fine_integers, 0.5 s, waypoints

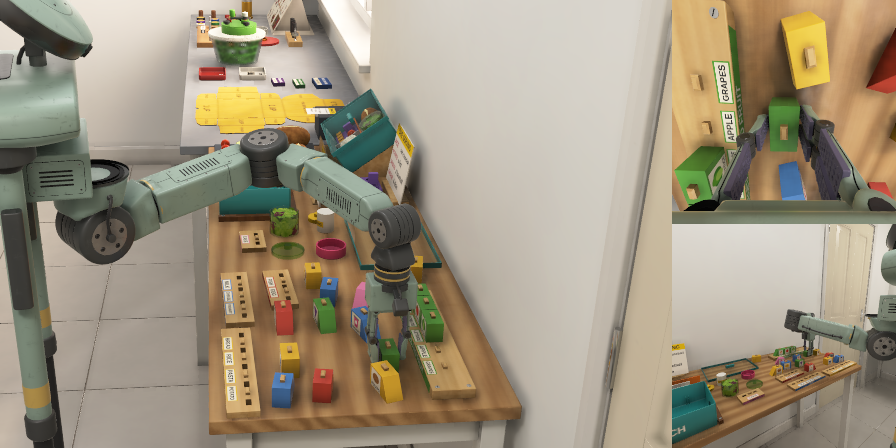R 721 -210 33, 0 0 -100, -100 10 0, 39. Base. Camera 218 -1609 926, 25 88 -40, 96 -26 3
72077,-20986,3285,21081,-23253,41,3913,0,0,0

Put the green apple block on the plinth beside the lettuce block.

72082,-20993,3293,21086,-23247,44,0,7,7,1
